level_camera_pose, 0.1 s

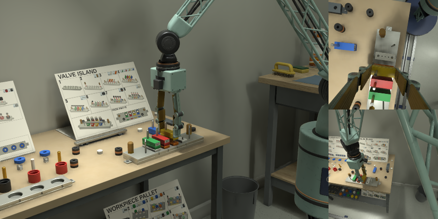R 10 539 1554, 0 100 0, 65 0 -76, 75. Base. Camera 621, -1 28 96, 100 2 0
R502635639500600500565500424075 B500500500

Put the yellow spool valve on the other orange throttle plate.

R503636639500600500565500424065
